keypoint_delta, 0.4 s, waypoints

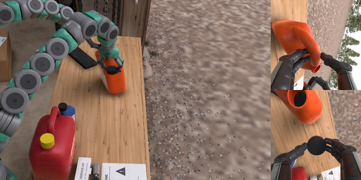R -26 856 1135, 13 97 18, 98 -10 -17, 42, tips 0 -29 145, 12 30 146, -12 31 146. L -79 833 1325, 83 56 1, 56 -82 8, 23, tips 0 18 144, 12 -23 147, -12 -20 147. Camera 1990, 7 65 75, 99 -11 0

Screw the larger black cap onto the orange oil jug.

R468449506493497492465503524t500525491i500479494m500479494 L479501480488515471504490477t500480491i500523492m500518493
